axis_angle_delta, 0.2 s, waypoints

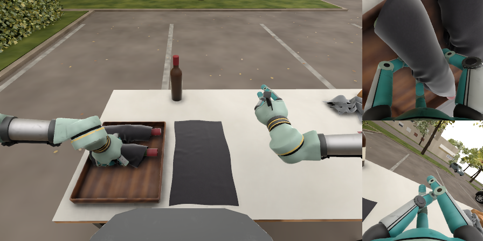R 616 -286 1030, 100 1 0, 1 -100 0, 30, tips 0 34 129, 13 12 156, -15 8 156. L 458 237 849, 31 0 -95, 95 1 31, 52, tips 0 50 146, 17 -20 144, -16 -20 144. Base. Head 0 45. Camera 108 0 1396, 70 0 -71, 0 -100 0

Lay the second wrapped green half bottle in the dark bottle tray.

right position: 0.0 0.0 0.0; rotation: 0.96 -0.25 -0.14 0.1; index: 0.1 0.0 0.0; middle: 0.0 0.0 0.0
left position: -0.1 0.0 0.0; rotation: -0.23 -0.97 -0.11 0.2; gripper: 3.7; thumb: 0.0 -2.2 -0.4; index: -0.6 1.4 -0.5; middle: 0.7 1.5 -0.5
base: 0.0 0.0 0.0
head: 0.1 0.0
